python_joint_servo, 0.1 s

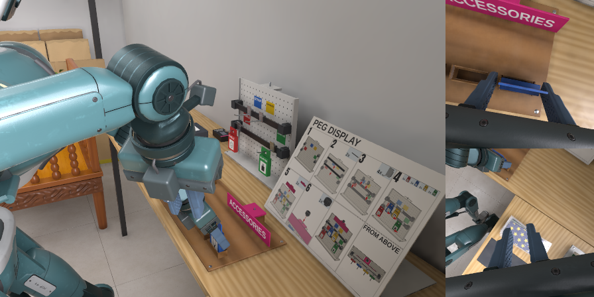R joints 55 112 -40 128 -57 75 -30, 306 -354 308, 25 34 -91, 79 -61 -1, 22. L joints 58 -3 -86 85 28 -93 -90, 446 -100 46, 49 4 -87, 9 -100 1, 66. Torso joints 368. Base. Camera 196 -765 574, 34 85 -39, 93 -37 0
right.servo_j([0.968, 1.953, -0.691, 2.234, -0.986, 1.308, -0.528])
right.gripper.move(0.022)
left.servo_j([1.005, -0.060, -1.495, 1.490, 0.489, -1.627, -1.565])
left.gripper.move(0.066)
torso.move(0.368)
base.move(0.000, 0.000, 0.000)

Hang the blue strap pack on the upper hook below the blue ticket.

left.servo_j([1.002, -0.059, -1.497, 1.488, 0.485, -1.621, -1.565])
